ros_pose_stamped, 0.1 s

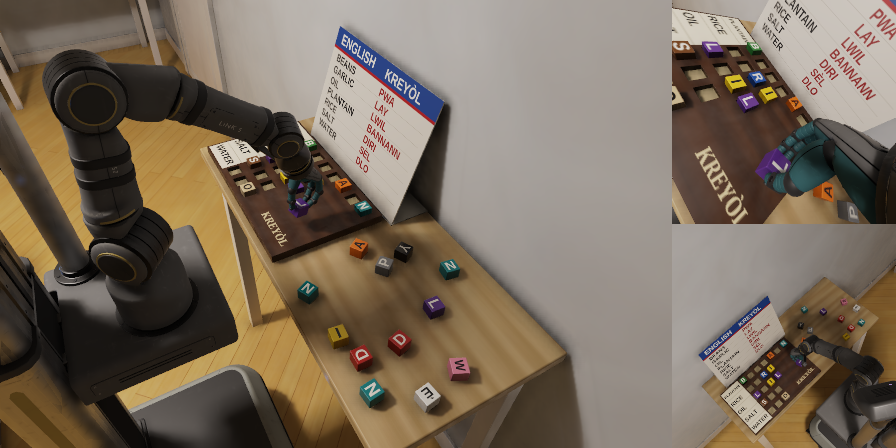R 390 74 86, -29 2 -96, 93 26 -27, 26, tips 13 20 104, 18 58 105, 3 59 105. Base. Camera 102 -632 755, 34 64 -69, 88 -47 0
pose: {position: {x: 0.3896, y: 0.0743, z: 0.0859}, orientation: {x: -0.602, y: -0.785, z: 0.079, w: 0.122}}
gripper: {position: 0.0257}
thumb: {thumb_x: 0.0125, thumb_y: 0.0200, thumb_z: 0.1044}
index: {index_x: 0.0177, index_y: 0.0578, index_z: 0.1055}
middle: {middle_x: 0.0034, middle_y: 0.0588, middle_z: 0.1053}
base: {forward: 0.0000, left: 0.0000, turn_left: 0.000}

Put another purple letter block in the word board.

pose: {position: {x: 0.3936, y: 0.0906, z: 0.0864}, orientation: {x: -0.673, y: -0.722, z: 0.077, w: 0.140}}
gripper: {position: 0.0110}
thumb: {thumb_x: 0.0135, thumb_y: 0.0309, thumb_z: 0.1022}
index: {index_x: 0.0174, index_y: 0.0500, index_z: 0.1037}
middle: {middle_x: 0.0034, middle_y: 0.0559, middle_z: 0.1045}
base: {forward: 0.0000, left: -0.0001, turn_left: -0.001}
